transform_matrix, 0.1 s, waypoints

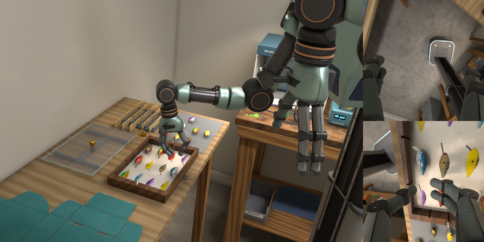R 453 -243 69, -19 8 -98, 89 -42 -20, 22, tips 0 -20 144, 12 19 146, -12 20 146. L 315 328 460, 0 0 -100, 0 -100 0, 126, tips 0 75 145, 12 -74 147, -12 -74 147. Base. Camera 576 833 763, -11 -88 -46, -99 9 7
right matrix: 0.425 0.886 -0.186 0.453 0.905 -0.417 0.083 -0.243 -0.004 -0.204 -0.979 0.069; gripper: 0.022; thumb: 0.000 -0.020 0.144; index: 0.012 0.019 0.146; middle: -0.012 0.020 0.146
left matrix: 1.000 -0.001 -0.003 0.315 -0.001 -1.000 -0.002 0.328 -0.003 0.002 -1.000 0.460; gripper: 0.126; thumb: 0.000 0.075 0.145; index: 0.012 -0.074 0.147; middle: -0.012 -0.074 0.147
base: 0.000 0.000 0.000

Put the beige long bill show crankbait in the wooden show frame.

right matrix: 0.399 0.916 -0.050 0.396 0.917 -0.398 0.017 -0.382 -0.004 -0.053 -0.999 0.068; gripper: 0.023; thumb: 0.000 -0.021 0.145; index: 0.012 0.020 0.147; middle: -0.012 0.020 0.147
left matrix: 1.000 0.000 -0.001 0.314 0.000 -1.000 0.000 0.327 -0.001 0.000 -1.000 0.460
